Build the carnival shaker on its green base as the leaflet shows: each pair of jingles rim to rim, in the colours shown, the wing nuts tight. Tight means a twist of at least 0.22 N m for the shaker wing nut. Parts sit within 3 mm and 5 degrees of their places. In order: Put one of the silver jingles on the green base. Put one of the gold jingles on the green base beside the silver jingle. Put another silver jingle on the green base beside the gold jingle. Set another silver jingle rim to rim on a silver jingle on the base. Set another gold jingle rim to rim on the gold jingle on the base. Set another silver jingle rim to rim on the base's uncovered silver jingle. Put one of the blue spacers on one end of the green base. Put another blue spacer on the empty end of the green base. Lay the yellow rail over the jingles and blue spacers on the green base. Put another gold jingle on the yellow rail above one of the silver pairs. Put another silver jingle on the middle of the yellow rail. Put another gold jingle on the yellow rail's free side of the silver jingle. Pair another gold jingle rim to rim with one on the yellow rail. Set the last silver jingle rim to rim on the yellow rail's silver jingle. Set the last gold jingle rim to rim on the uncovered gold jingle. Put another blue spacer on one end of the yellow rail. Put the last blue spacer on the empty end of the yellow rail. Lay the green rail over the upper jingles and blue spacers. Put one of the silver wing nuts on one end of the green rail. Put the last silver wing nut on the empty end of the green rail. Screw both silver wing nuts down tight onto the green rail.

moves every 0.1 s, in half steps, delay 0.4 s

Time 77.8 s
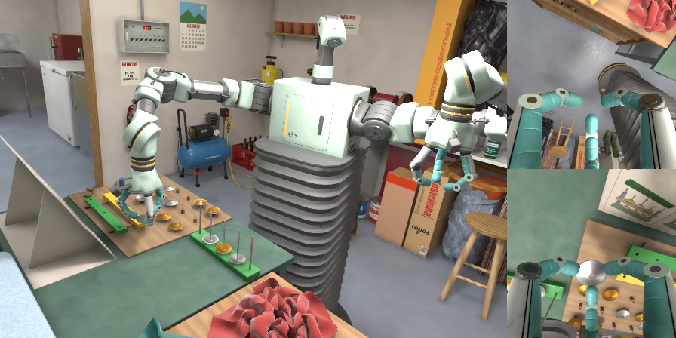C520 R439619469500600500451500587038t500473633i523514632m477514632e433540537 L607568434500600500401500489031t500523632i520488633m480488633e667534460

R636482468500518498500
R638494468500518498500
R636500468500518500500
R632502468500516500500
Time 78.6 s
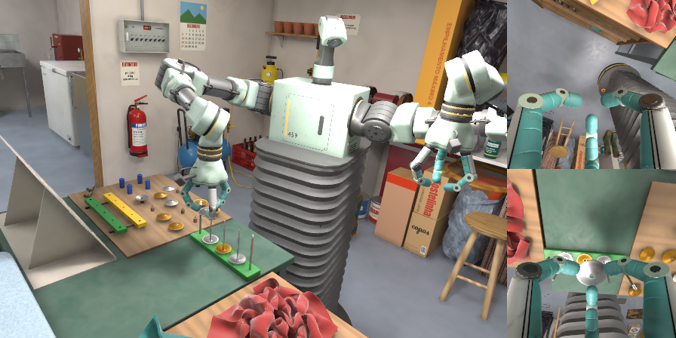C520 R483607457500600500469500595038t500473633i523514632m477514632e449533518 L607568434500600500401500489031t500523632i520488633m480488633e667534460

hold
hold
R500496502498500500500
hold
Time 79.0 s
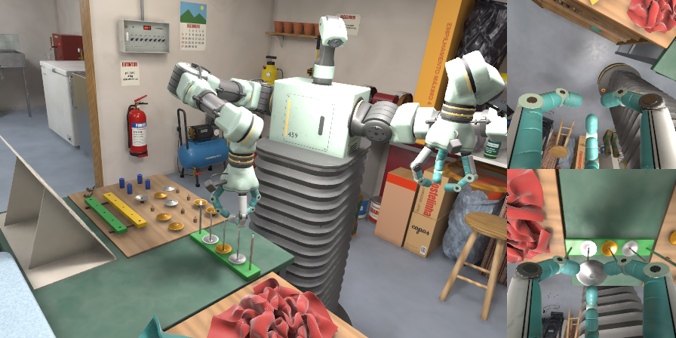C520 R500607453500600501477499597038t500473633i523514632m477514632e459534509 L607568434500600500401500489031t500523632i520488633m480488633e667533460

hold
R500510504
R500522504
R500534504
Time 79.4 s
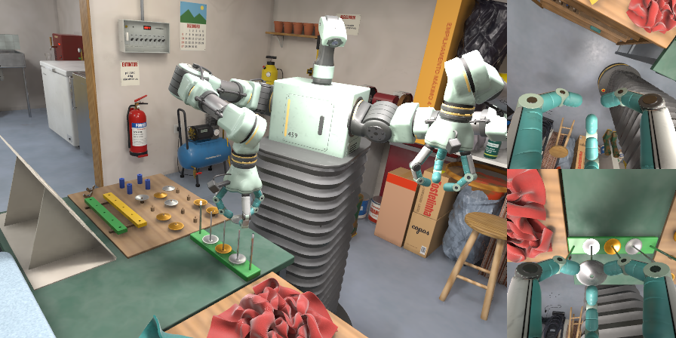C520 R501607453500600500477500597038t500473633i523514632m477514632e460534508 L607568434500600500401500489031t500523632i520488633m480488633e667533460

R500534502
R500532502
R498528504
R500528504
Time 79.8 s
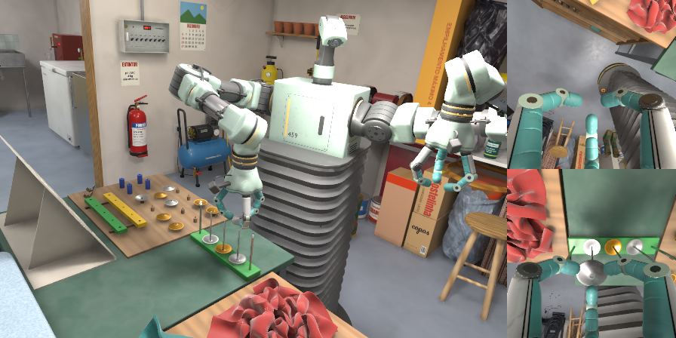C520 R502609453500600500477500597038t500473633i523514632m477514632e460535508 L607568434500600500401500489031t500523632i520488633m480488633e667533460

R500532504
R500546502i494498497m505497498
R498564502
R498576504
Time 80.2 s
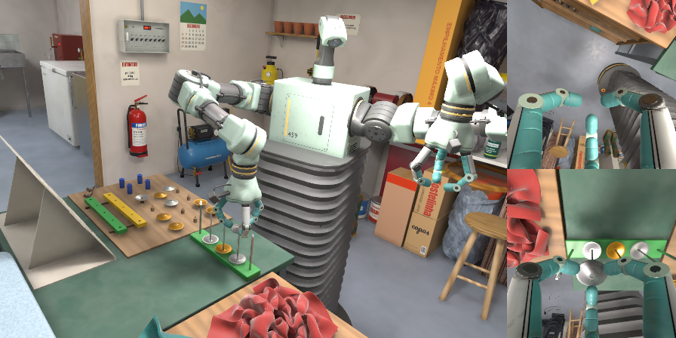C520 R502614453500600500477500597038t500473633i523514632m477514632e460538507 L607568434500600500401500489031t500523632i520488633m480488633e667533460

R498578504
R500562504
R500546504t500503498i496498498m504498498
R500524502t500501499i499499499m501499499
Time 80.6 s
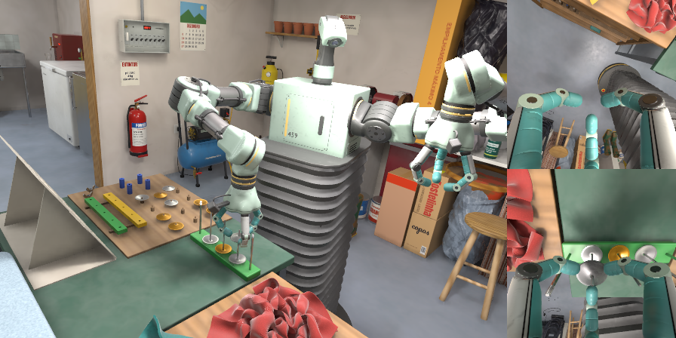C520 R502622453500600500477500597038t500474633i523515633m477514632e460544506 L607568434500600500401500489031t500523632i520488633m480488633e667533460

R500512502t500499500i501500500m499500500
Rt500497500i502501500m498501500
Rt500496500i503502500m496502500
Rt500495501i504502501m495502501
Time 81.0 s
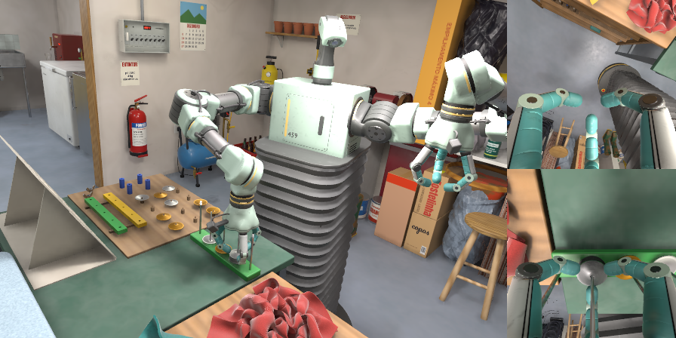C520 R502634453500600500477500597038t500474633i523515633m477514633e460551505 L607568434500600500401500489031t500523632i520488633m480488633e667533460

Rt500496501i504501501
hold
hold
R498476504
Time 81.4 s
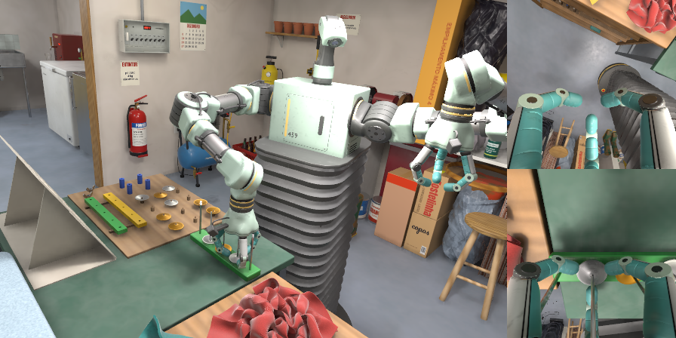C520 R502636453500600500477500597041t500472633i524515632m476515633e460553505 L607568434500600500401500489031t500523632i520488633m480488633e667533460

R498452504
R498416502
R500390502
R500372504
